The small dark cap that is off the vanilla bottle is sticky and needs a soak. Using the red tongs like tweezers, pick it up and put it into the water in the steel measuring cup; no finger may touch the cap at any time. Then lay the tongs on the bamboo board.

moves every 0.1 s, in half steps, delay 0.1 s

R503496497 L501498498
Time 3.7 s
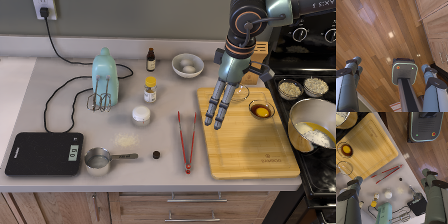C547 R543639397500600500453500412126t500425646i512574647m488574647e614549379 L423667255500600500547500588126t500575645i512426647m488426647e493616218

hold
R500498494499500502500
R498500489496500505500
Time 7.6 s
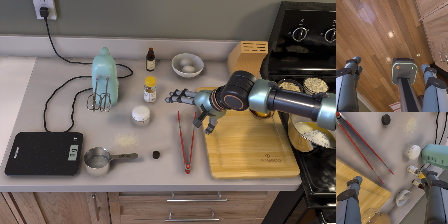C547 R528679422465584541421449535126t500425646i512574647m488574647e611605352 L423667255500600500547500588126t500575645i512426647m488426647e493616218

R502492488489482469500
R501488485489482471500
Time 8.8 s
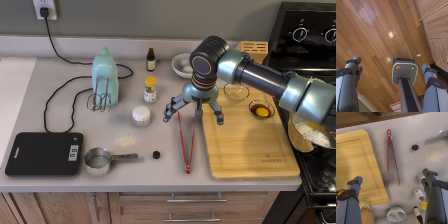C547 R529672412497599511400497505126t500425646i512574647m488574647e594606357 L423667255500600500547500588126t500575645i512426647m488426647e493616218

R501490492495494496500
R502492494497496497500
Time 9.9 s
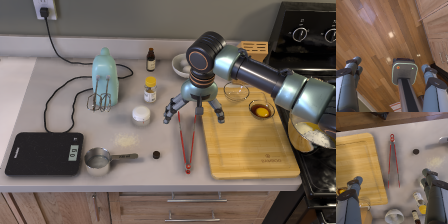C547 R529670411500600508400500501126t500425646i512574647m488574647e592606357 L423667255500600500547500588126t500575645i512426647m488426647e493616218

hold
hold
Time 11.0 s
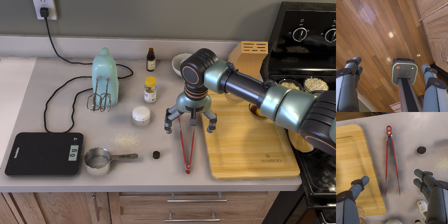C547 R527685414500600507400500502096t500441646i512554647m488554647e583609355 L423667255500600500547500588126t500575645i512426647m488426647e493616218

Rt500507500i500489500m500489500
Rt500508500i500488500m500488500
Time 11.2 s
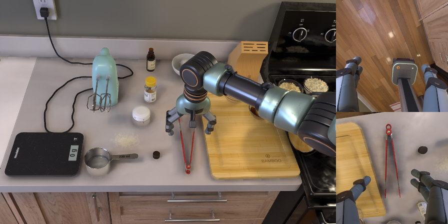C547 R527686414500600508400500502086t500445646i512548647m488548647e583610354 L423667255500600500547500588126t500575645i512426647m488426647e493616218

Rt500508500i500490500m500490500
Rt500509500i500495500m500495500
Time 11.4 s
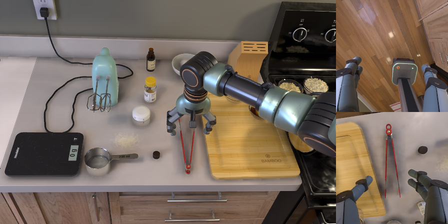C547 R527686414500600508400500502075t500449646i512542647m488542647e583610354 L423667255500600500547500588126t500575645i512426647m488426647e493616218

Rt500509500i500497500m500497500
R503508499t500509500
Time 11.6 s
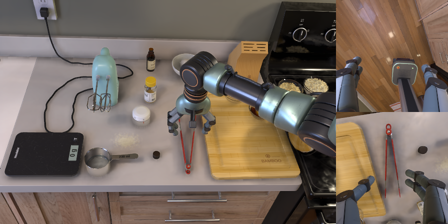C547 R527686414500600508400500502065t500454646i512536647m488536647e583610354 L423667255500600500547500588126t500575645i512426647m488426647e493616218

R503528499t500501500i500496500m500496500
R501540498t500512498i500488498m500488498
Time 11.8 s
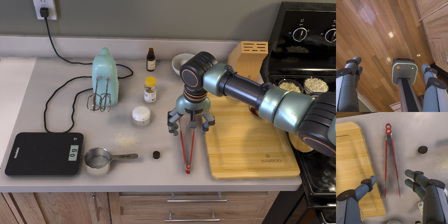C547 R527686414500600508400500502060t500459646i512536647m488536647e582610354 L423667255500600500547500588126t500575645i512426647m488426647e493616218

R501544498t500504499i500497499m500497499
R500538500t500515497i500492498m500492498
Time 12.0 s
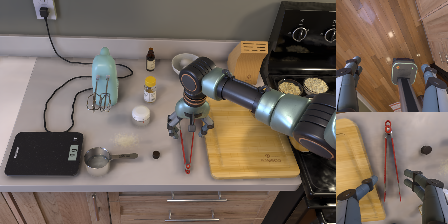C547 R527691414500600507400500502054t500461646i512533647m488533647e580610353 L423667255500600500547500588126t500575645i512426647m488426647e493616218

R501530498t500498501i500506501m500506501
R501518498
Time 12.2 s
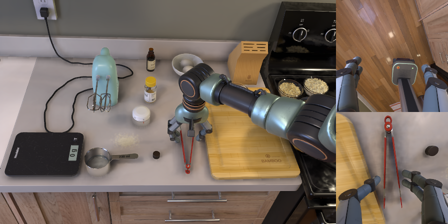C547 R527696414500600507400500502045t500467645i512529646m488529646e577610353 L423667255500600500547500588126t500575645i512426647m488426647e493616218

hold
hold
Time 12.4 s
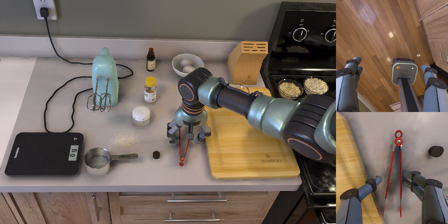C547 R527698414500600508400500502047t500467645i512532646m488532646e575610353 L423667255500600500547500588126t500575645i512426647m488426647e493616218

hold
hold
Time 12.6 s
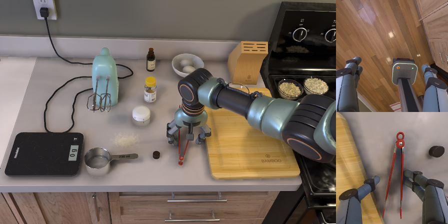C547 R527698414500600508400500502052t500465646i512534647m488534647e575610353 L423667255500600500547500588126t500575645i512426647m488426647e493616218

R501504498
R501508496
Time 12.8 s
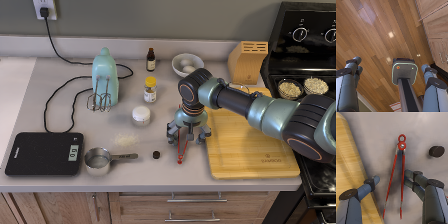C547 R527698414500600508400500502053t500464646i512534647m488534647e575610353 L423667255500600500547500588126t500575645i512426647m488426647e493616218

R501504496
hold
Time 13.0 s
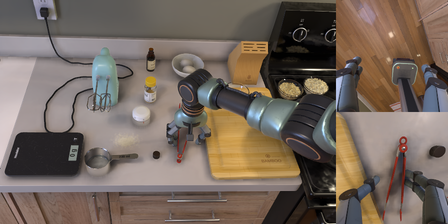C547 R527699414500600508400500502053t500464646i512534646m488534647e574610353 L423667255500600500547500588126t500575645i512426647m488426647e493616218

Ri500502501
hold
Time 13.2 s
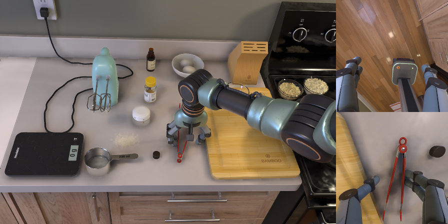C547 R527699414500600508400499502053t500464646i512534646m488534647e574610353 L423667255500600500547500588126t500575645i512426647m488426647e493616218

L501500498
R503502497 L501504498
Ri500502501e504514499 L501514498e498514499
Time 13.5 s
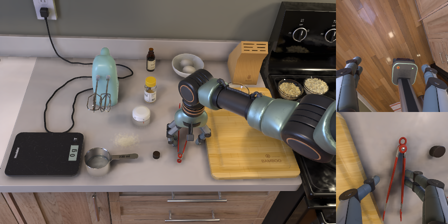C547 R527699414500600508400499502053t500464646i512534646m488534647e575610353 L423667255500600500547500588126t500575645i512426647m488426647e493616218

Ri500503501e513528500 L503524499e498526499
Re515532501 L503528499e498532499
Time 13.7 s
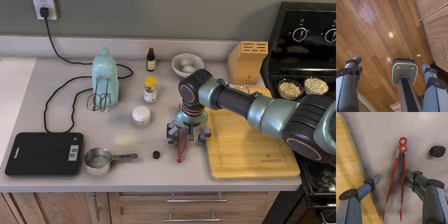C547 R527699414499600508400499502053t500464646i512534646m488534647e575611353 L423669255500600500547500588126t500575645i512426647m488426647e493617218

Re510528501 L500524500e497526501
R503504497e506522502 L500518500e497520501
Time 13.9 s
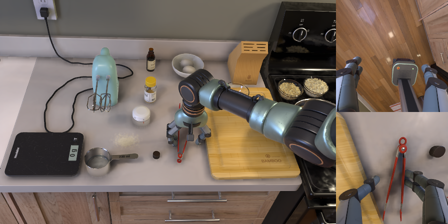C547 R527699414499600508400499502053t500464646i512534646m488534647e578614353 L423672255500600500547500588126t500575645i512426647m488426647e493621218

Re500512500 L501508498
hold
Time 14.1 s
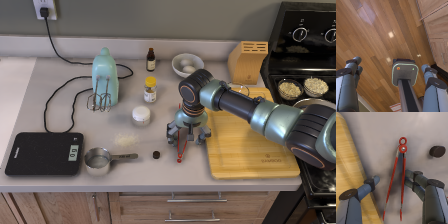C547 R527699414499600508400499502053t500464646i512534646m488534647e579617353 L423674255500600500547500588126t500575645i512426647m488426647e493623218

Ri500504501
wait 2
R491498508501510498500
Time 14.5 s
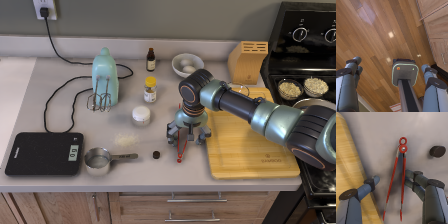C547 R527699414499600508400499502053t500464646i512534646m488534647e579617354 L423675255500600500547500588126t500575645i512426647m488426647e493624218

R483494520501518498500
R486494529501518498500
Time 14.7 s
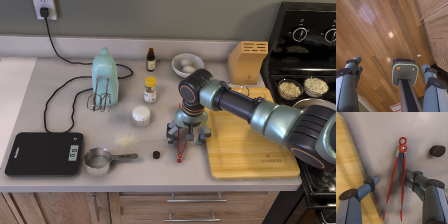C547 R527699415500600508400500504053t500464646i512535647m488534647e578617354 L423675255500600500547500588126t500575645i512426647m488426647e493624218

R497498533501512498500i500499500
R504500533501508498500
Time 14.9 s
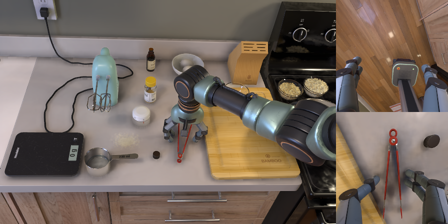C547 R525699418501600508401500511055t500464646i512537647m488534647e573615355 L423675255500600500547500588126t500575645i512426647m488426647e493624218

R507500528i500498500
R508502515500502500500i500498500
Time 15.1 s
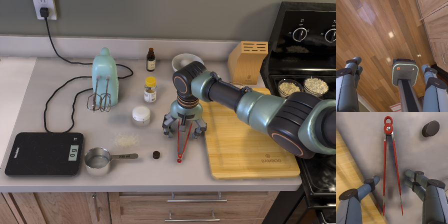C547 R525699422502600507401501514054t500464646i512537647m488534647e569612358 L423675255500600500547500588126t500575645i512426647m488426647e493624218

hold
R503500499i500498500
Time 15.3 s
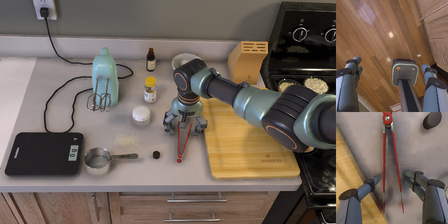C547 R525699424501600507401500515054t500464646i512536647m488534647e567611359 L423675255500600500547500588126t500575645i512426647m488426647e493624218

hold
Rt500505500i500495500m500496500
R503500499t500512500i500488500m500488500
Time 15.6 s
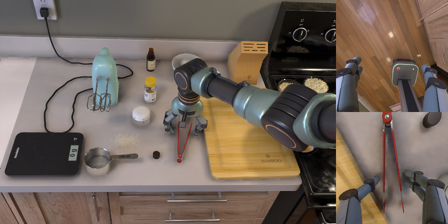C547 R525699424501600507401500515054t500464646i512535647m488534647e567610359 L423675255500600500547500588126t500575645i512426647m488426647e493624218

Rt500513500i500488500m500488500
Rt500508500i500488500m500489500
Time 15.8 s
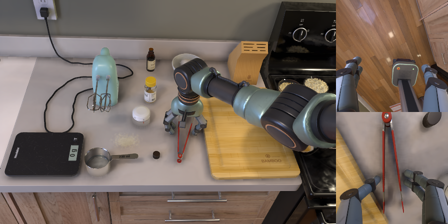C547 R525699424501600507401500515047t500468646i512533647m488531647e567610359 L423675255500600500547500588126t500575645i512426647m488426647e493624218

Rt500500499i500495500m500498500
R503500497t500499499i500495500m500500499
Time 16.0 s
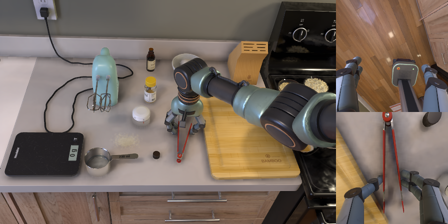C547 R525699425501600507401500515035t500474646i512525647m488526647e567610359 L423675255500600500547500588126t500575645i512426647m488426647e493624218

Rt500506499i500499500m500497499
Rt500511498i500498499m500494498
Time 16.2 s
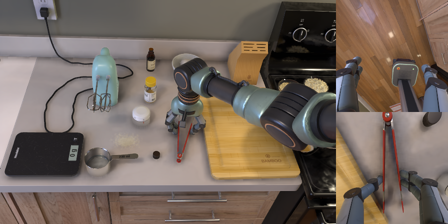C547 R525699425501600507401500515036t500472646i512524647m488526647e566610359 L423675255500600500547500588126t500575645i512426647m488426647e493624218

Rt500512497i500497499m500493498
Rt500509498i500496499m500492499
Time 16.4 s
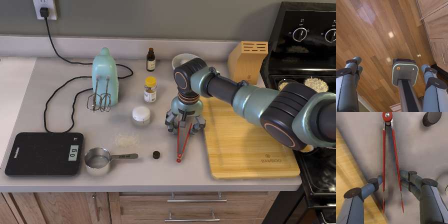C547 R525699425501600507401500515033t500475646i512523646m488525647e566610359 L423675255500600500547500588126t500575645i512426647m488426647e493624218

Ri500495499m500492498
Rt500504499i500494499
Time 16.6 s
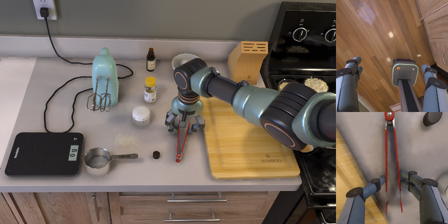C547 R525699425501600507401500515027t500479645i512523646m488524646e566610359 L423675255500600500547500588126t500575645i512426647m488426647e493624218

Rt500504499i500494499m500493499
Rm500494499
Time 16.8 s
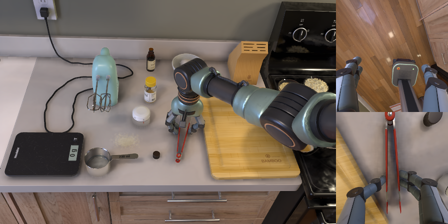C547 R525699425502600507401500515025t500480645i512521646m488522646e566610359 L423675255500600500547500588126t500575645i512426647m488426647e493624218

Rt500505498
hold
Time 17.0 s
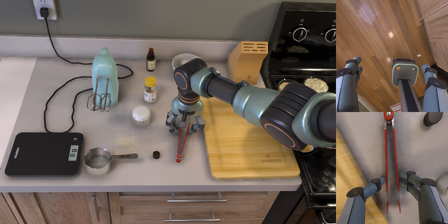C547 R526699425502600507401500515023t500480645i512520645m488521646e566610359 L423675255500600500547500588126t500575645i512426647m488426647e493624218

hold
hold
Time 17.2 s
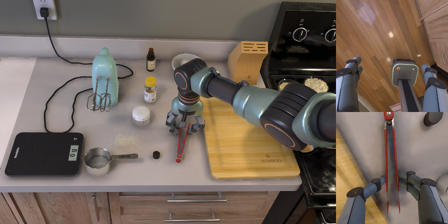C547 R526699425502600507401501515023t500480645i512519645m488520646e566610359 L423675255500600500547500588126t500575645i512426647m488426647e493624218

hold
hold
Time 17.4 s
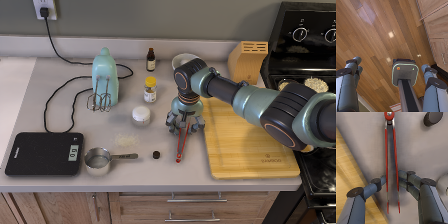C547 R526699425502600507401501515022t500481644i512519645m488520646e566610359 L423675255500600500547500588126t500575645i512426647m488426647e493624218

R503480497
R501460496
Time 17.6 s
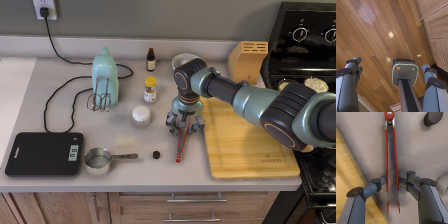C547 R526699424502600507401501515022t500481644i512519645m488520646e566610359 L423675255500600500547500588126t500575645i512426647m488426647e493624218

R501448498
R501450498
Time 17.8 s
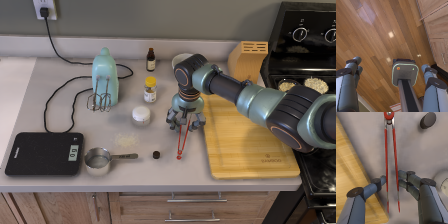C547 R526694424502600507401501515022t500481644i512519646m488520646e570611359 L423675255500600500547500588126t500575645i512426647m488426647e493624218

R501468498
hold
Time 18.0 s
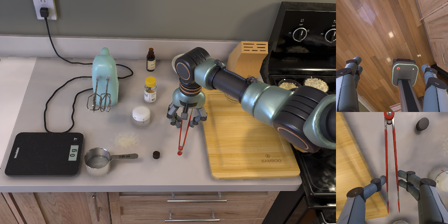C547 R526690424502600507401501515022t500481644i512519646m488520646e573612359 L423675255500600500547500588126t500575645i512426647m488426647e493624218

hold
hold
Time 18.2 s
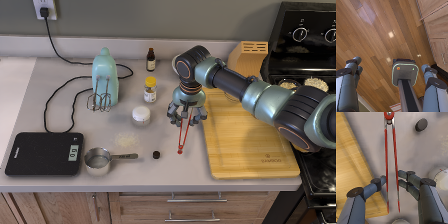C547 R526690424502600507401501515022t500481644i512519646m488520646e573611360 L423675255500600500547500588126t500575645i512426647m488426647e493624218

R494482479497496501500
R488468460493494502500
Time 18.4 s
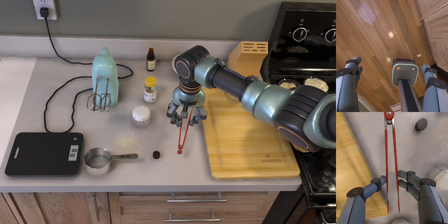C547 R525689424502600507401501515022t500481644i512519646m488520646e573611360 L423675255500600500547500588126t500575645i512426647m488426647e493624218

R486458449489494501500
R480456440485494501500
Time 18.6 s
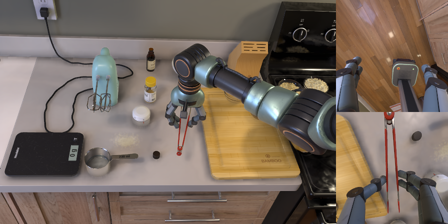C547 R524686419501600504401500512022t500481644i512519646m488520646e576613359 L423675255500600500547500588126t500575645i512426647m488426647e493624218

R476462435483492501500
R472470432483492501500
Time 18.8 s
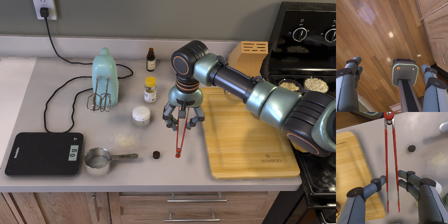C547 R521681413501600498400501510022t500481644i512519646m488520646e577613358 L423675255500600500547500588126t500575645i512426647m488426647e493624218

R471476429483492501500
R471478429481492500500
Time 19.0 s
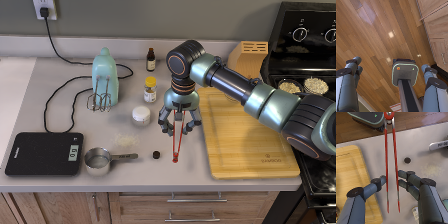C547 R518679406501600492400501507022t500481644i512519646m488520646e577614357 L423675255500600500547500588126t500575645i512426647m488426647e493624218

R469480428481492500500
R469482430483492501500
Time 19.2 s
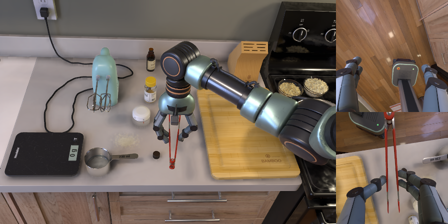C547 R515677398501599485400502503022t500481644i512519646m488520646e576616355 L423675255500600500547500588126t500575645i512426647m488426647e493624218

R469486428480492502500
R470490433478492501500
